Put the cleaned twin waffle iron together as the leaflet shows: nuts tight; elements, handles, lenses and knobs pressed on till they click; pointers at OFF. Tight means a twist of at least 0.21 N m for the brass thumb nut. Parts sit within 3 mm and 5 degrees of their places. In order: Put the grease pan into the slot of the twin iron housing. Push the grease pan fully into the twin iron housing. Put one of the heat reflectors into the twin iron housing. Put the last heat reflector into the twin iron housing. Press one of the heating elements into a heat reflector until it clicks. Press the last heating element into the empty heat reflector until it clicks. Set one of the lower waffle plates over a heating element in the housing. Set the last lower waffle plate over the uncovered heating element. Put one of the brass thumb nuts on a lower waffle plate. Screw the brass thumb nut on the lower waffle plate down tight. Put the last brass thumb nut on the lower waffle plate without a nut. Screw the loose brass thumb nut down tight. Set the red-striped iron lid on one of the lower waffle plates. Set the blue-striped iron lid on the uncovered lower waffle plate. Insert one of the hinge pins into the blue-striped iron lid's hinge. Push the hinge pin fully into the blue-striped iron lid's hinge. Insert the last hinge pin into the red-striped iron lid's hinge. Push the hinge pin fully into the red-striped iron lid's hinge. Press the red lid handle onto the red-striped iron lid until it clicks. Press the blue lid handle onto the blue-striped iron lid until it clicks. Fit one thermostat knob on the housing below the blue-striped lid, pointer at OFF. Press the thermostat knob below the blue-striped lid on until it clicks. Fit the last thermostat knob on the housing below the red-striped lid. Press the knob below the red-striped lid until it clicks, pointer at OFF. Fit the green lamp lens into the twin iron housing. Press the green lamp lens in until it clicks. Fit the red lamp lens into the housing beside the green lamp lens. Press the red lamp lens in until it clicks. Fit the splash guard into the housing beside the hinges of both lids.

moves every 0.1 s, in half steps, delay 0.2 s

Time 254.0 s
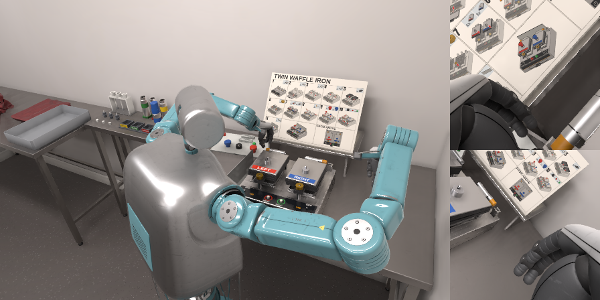C533 R596653437500600500528500596034t515522625i523571626m506571625e553627357 L528682551506600508437510423029t515475624i524431625m506431625e449634571

L475446589495506504500e430486513
L470464609493508505500e425496512
L468490614493510505500e433510510
L468530609495508504500
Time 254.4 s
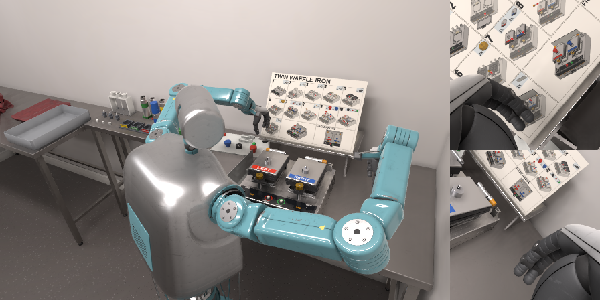C533 R595653437500600500528500596034t515522625i523571626m506571625e553627357 L523671569504600504434505425045t515483624i524423625m506423626e436631574

L471564595497506503500
L479592571497506503500
L487606548499504503500
L493604526
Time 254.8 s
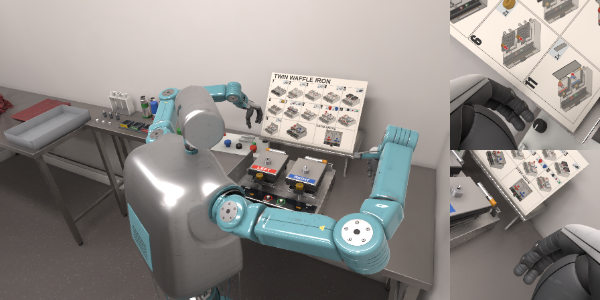C533 R595652437500600500528500596034t515522625i523571626m506571625e553627357 L517683589501600500430500429045t515483624i524423625m506423626e426638575

L496590512e498524501
L499562503
L499534498500500500500
L499514498
